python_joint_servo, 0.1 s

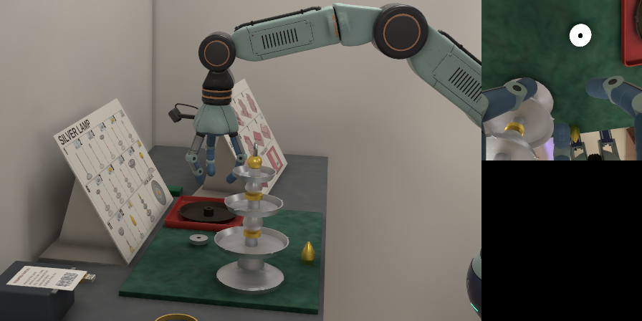R joints -5 39 58 0 74 136, 616 53 187, 1 1 -100, -66 -75 -1, 53, tips 0 -35 147, 30 17 147, -30 17 146. Torso joints 270. Base. Camera 406 1402 601, 11 -96 -27, -99 -12 4
arm.servo_j([-0.083, 0.680, 1.014, -0.005, 1.300, 2.375])
arm.gripper.move(0.053)
arm.move_thumb(0.000, -0.035, 0.147)
arm.move_index(0.030, 0.017, 0.147)
arm.move_middle(-0.030, 0.017, 0.146)
torso.move(0.270)
base.move(0.000, 0.000, 0.000)

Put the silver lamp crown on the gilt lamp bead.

arm.servo_j([-0.052, 0.765, 0.997, -0.003, 1.226, 2.344])
arm.gripper.move(0.054)
arm.move_index(0.031, 0.017, 0.146)
arm.move_middle(-0.030, 0.018, 0.146)
